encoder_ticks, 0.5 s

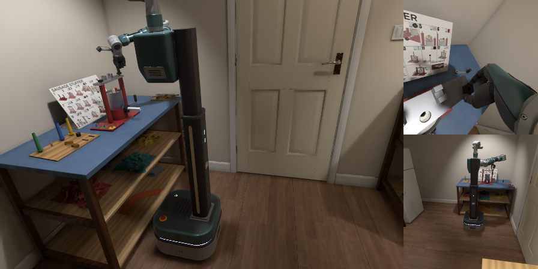R joints 117 62 -121 111 63 -89 105, 530 -332 1062, 0 -1 -100, 55 -84 0, 12, tips 16 28 125, 15 65 125, 6 45 63, -11 43 56, -22 42 51. Torso joints 741. Base. Camera -495 1119 1349, 28 -86 -43, -96 -27 -7
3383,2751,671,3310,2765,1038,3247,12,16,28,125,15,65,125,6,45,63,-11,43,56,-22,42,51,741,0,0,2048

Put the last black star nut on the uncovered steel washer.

3320,2619,710,3143,2940,831,3611,0,16,31,124,16,62,124,6,45,63,-11,43,55,-21,41,51,742,0,0,2048
